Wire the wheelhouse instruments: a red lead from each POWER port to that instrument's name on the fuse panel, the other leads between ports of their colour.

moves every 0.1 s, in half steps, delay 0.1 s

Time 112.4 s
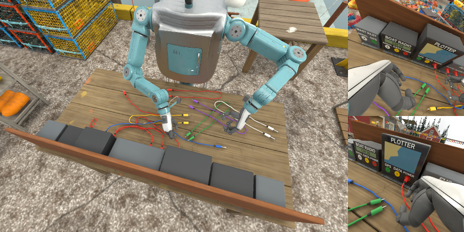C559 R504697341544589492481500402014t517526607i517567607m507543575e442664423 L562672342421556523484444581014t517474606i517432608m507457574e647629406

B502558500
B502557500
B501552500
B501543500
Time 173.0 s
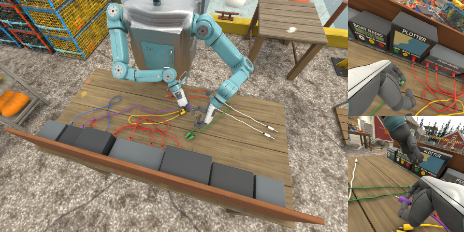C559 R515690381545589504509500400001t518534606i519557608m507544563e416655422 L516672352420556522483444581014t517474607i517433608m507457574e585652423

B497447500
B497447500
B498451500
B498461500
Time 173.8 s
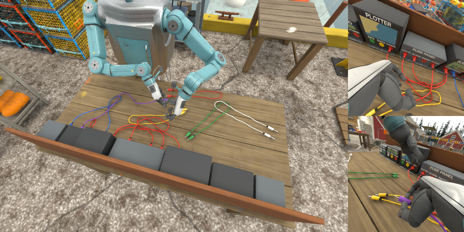C559 R484690391546589504509500400001t518534606i519557608m507544563e388655431 L484672362420557522482444581014t517474607i517433608m507457574e556652432

hold
hold
hold
hold
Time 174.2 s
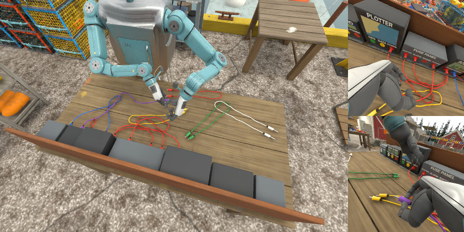C559 R484690391546589504508500400001t518534606i519557608m507544563e388655430 L485672362420557522482444581014t517474607i517433608m507457574e557652432

hold
hold
R476500499502510500500
R446498496506520500500e462496497
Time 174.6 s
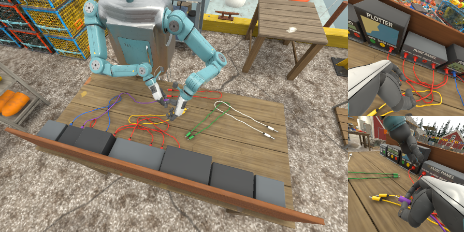C559 R482690391546589503506500400001t518534606i519557608m507544563e387656431 L485672362420556522482444581014t517474607i517433608m507457574e556652432

R410498495510532500500e438490494
R386498494514542502500e428496502
R374498494516546501500t502511494i502488493m500501500e425506515
R372496494516548499500t502514493i503486491e425510523
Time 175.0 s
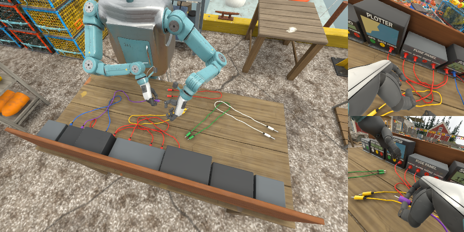C559 R463689390546589499482508402001t518534606i519557608m507544563e372655432 L485672362420556522483444581014t517474607i517433608m507457574e556652432

R370498494516548499500t503516491i502484489e427508528
R370498492514548498500t503519489i499482487e429506532
R370500492514548496500t504521487i503481486e429504536
R372500494514548494500t504523486i505479485e429502538
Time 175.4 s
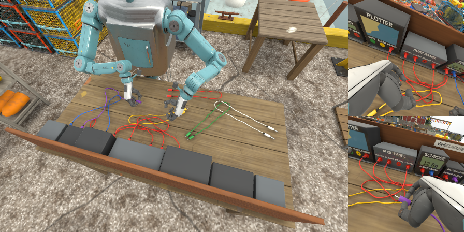C559 R433689388546588491447520418001t518535606i519557607m507545563e357657438 L485672362420556522483444581014t517474607i517433608m507457574e556652432

R372500494514548492500e433500542
R372500494512548492500e434496544
R372500492510548492500t503521487i505480485m500500499e436492546
R372502492510546490500t503517490i504483488m500500498e440490548
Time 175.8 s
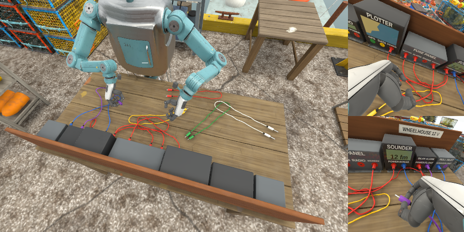C559 R409688387547587484426529440001t518535606i519557608m507545563e342656448 L485672362420556522483444581014t517474607i517433608m507457574e556652432

R372502492510546488500t502513493i503487491m500501498e444488548
R374504494508546488500t501509495i502490494e448486548
R374506494506546488500e454484548
R374512494506546488500t501510495m500499501e460484549
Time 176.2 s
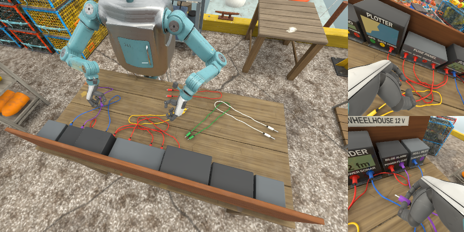C559 R378689384548583472413541474002t519534606i519557608m507546561e331653459 L485672362420556522483444581014t517474607i517433608m507457574e556652432

R374516492504546488500t501512494i502489493e468490547
R374520492502546488500e477496543
R376522494502548486500t502514493i503487492e479494537
R378522492500546486500t502516491i503485490
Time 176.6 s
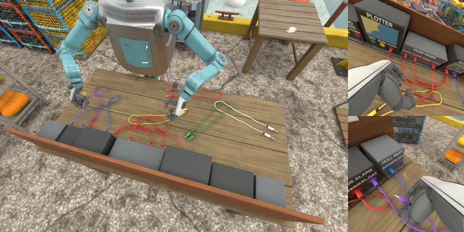C559 R355692382544580460413549502001t519534606i519557607m507545562e325651468 L485672362420556522482444581014t517474607i517433608m507457574e556652432

R395528482498538490500t503519489i504483488
R417538471498528492500t503521488i505481486
R445538456500516496500t503523486i505479484
R470532445
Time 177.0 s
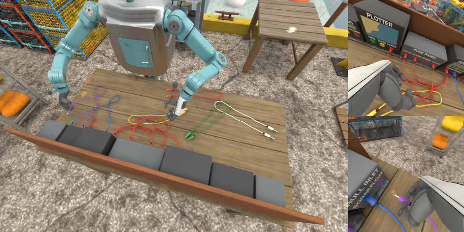C559 R334699377539577449420556523001t519535606i519557607m507545562e326652467 L485672362420557522482444581014t517474607i517433608m507457574e556652432

R488520452
R495508466t503522486
R497500482t503521487i505480485
R500500494t502517490i504483488
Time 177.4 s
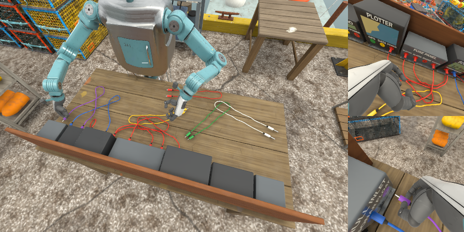C559 R331703369539577449421556524001t519535606i519557607m507545562e329652460 L485672362420557522482444581014t517474607i517433608m507457574e556652432

Rt502513493i503487491m500501498
Rt501509496i502490494m500501499
hold
R500500498m500499501
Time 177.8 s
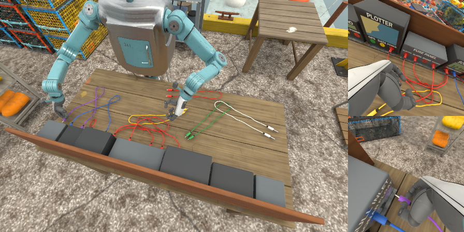C559 R331703368539577449420556524002t519534606i519557607m507546561e329652460 L485672362420557522482444581014t517474607i517433608m507457574e556652432

R498500494504494498500
R496500490508490496500
R494500486510490496500
R495500484508490496500
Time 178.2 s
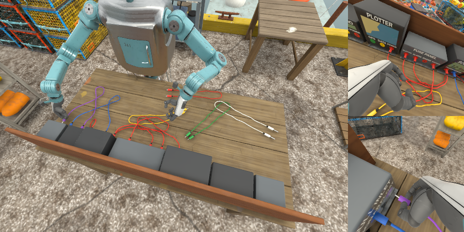C559 R330703367543578455420556522002t519534606i519557607m507545562e331651456 L485672362420557522482444581014t517474607i517433608m507457574e556652432

R496498488506494498500
R498498492502498500500
hold
hold
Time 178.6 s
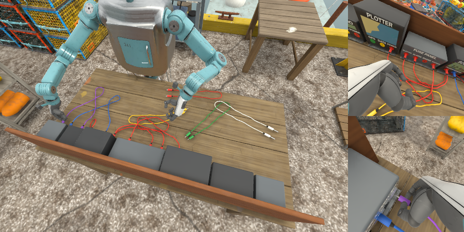C559 R330703365545579458420556521002t519534606i519557607m507545562e332650453 L485672362420557522482444581014t517474607i517433608m507457574e556652432

hold
R500502498
R498502496
R496500490
R496500488
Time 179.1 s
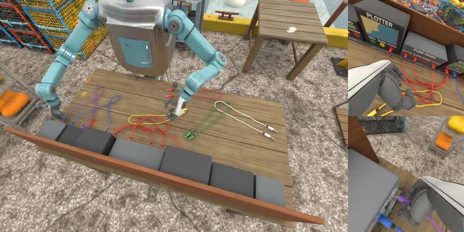C559 R329703363544579458420556521002t519534606i519557607m507545562e333649452 L485672362420557522482444581014t517474607i517433608m507457574e556652432

R496500488
R496500490
Rt502513493i503488492m500500501
Rt502515492i503486491
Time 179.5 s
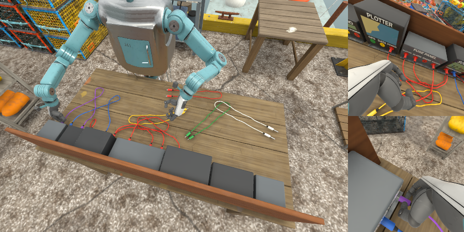C559 R329703362544579458420556521001t518534606i519557607m507545562e333649451 L485672363420557522482444581014t517474607i517433608m507457574e556652432

Rt503518490i504484489
Rt503520489i504482487
Rt504522487i505480485
R500498494t504523486i505479484
R500498490498500500500
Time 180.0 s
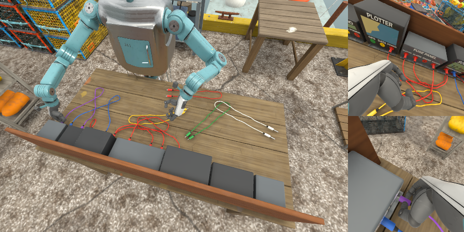C559 R329703362544579458420556521001t518535606i519557607m507545563e334649451 L485672363420557522482444581014t517474607i517433608m507457574e556652432

R499498484496502502500
R499496480496504502500
R499494476494504502500
R499494476
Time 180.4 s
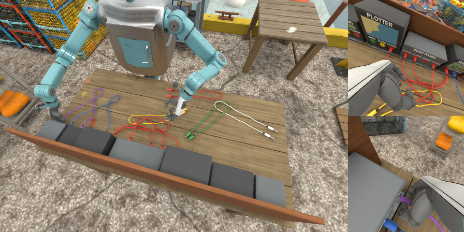C559 R328703360542579455420556522001t517535606i518557608m507545563e335649449 L485671363420557522483444581014t517474607i517433608m507457574e556652432

R499494480496500500500
R499494484
hold
hold
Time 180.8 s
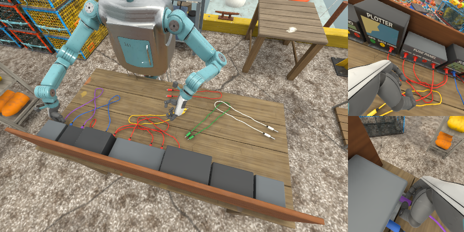C559 R328703360542578454420556522001t517535606i518557608m507545563e335649449 L485671363420557522483444581014t517474607i517433608m507457574e556652432

R500498494t503517490i504483489 L516512497494494494500
R502500502t501506497i501493497 L538524495486488488500
R502500504t500499500i500500501 L566538494479478477500
Rt500499500i500501500 L586550495473470469500
